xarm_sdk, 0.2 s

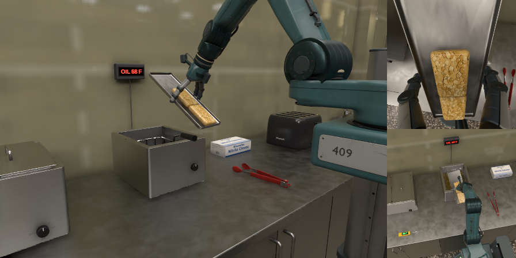R 77 -582 372, 10 -52 -85, -98 -19 0, 105, tips 0 -59 123, 10 60 124, -10 60 124. Camera 632 139 461, -62 -76 -21, -77 63 0
arm.set_servo_cartesian([76.7, -581.5, 371.9, -179.7, -32.1, -79.2])
arm.set_gripper_position(842)
arm.move_thumb(0.0, -59.0, 123.1)
arm.move_index(9.7, 60.4, 123.6)
arm.move_middle(-9.7, 60.3, 123.7)

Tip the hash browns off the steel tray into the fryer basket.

arm.set_servo_cartesian([48.0, -628.6, 385.6, -179.8, -39.7, -79.1])
arm.set_gripper_position(723)
arm.move_thumb(0.0, -28.9, 126.5)
arm.move_index(9.7, 35.6, 128.5)
arm.move_middle(-9.7, 35.6, 128.6)
